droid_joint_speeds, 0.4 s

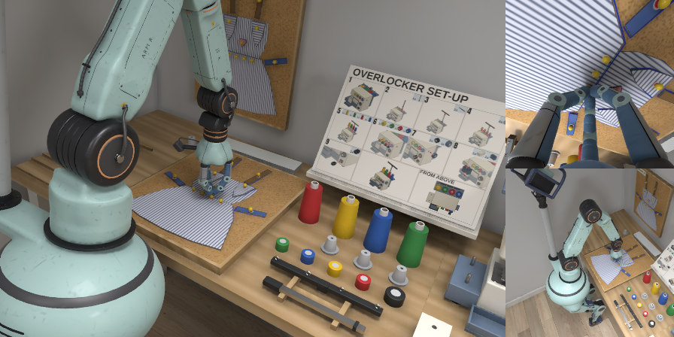R joints 5 18 135 4 18 -6, 317 -28 33, 0 1 -100, 100 -4 0, 0, tips 0 -8 148, 7 4 148, -7 4 148. Torso joints 262. Base. Camera -525 -574 668, 78 40 -49, 50 -86 9

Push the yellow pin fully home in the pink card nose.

[-0.06, -0.03, -0.12, -0.07, 0.14, 1.05, 0.87, 0.000, -0.022, -0.001, 0.019, 0.010, -0.001, -0.020, 0.011, -0.001, 0.000, 0.000, 0.000, 0.000]
